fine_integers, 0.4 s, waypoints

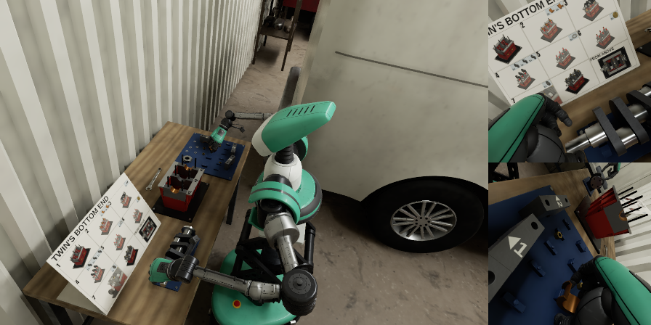R 449 -441 18, 37 4 -93, -1 100 4, 26, tips 15 18 124, 15 75 125, 6 44 74, -10 40 66, -21 39 60. L 359 414 96, 0 -25 -97, -100 1 0, 25, tips 15 -19 125, 15 -74 125, 7 -43 74, -10 -40 66, -21 -39 59. Base. Camera 96 935 1112, 9 -77 -63, -96 -23 14
44913,-44116,1798,-99,27671,539,2626,1523,1819,12425,1509,7534,12532,646,4357,7428,-967,3992,6611,-2121,3907,5982,35860,41449,9580,20712,-20998,2648,2491,1476,-1890,12455,1490,-7447,12537,659,-4316,7393,-1001,-4012,6610,-2102,-3935,5946,0,0,0

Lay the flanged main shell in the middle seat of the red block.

44862,-44114,1770,-103,27670,523,1692,1523,2719,12425,1509,6734,12532,644,4359,7457,-977,3973,6563,-2058,3911,5982,35868,41442,9554,20712,-20998,2649,2471,1510,-1925,12437,1491,-7440,12483,607,-4319,7405,-1009,-4004,6642,-2070,-3936,5949,-12,6,1
